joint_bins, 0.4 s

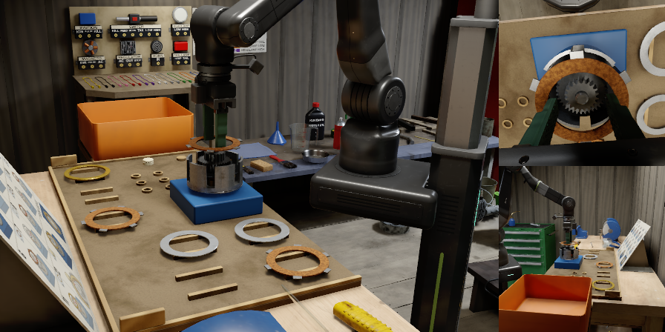R joints -68 28 91 0 61 17, 287 392 1042, 0 0 -100, -77 63 0, 54. Torso joints 500. Base. Camera -251 1359 1357, 41 -86 -32, -90 -43 2

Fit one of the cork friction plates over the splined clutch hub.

128 135 134 128 116 128 132 128 128 128 128
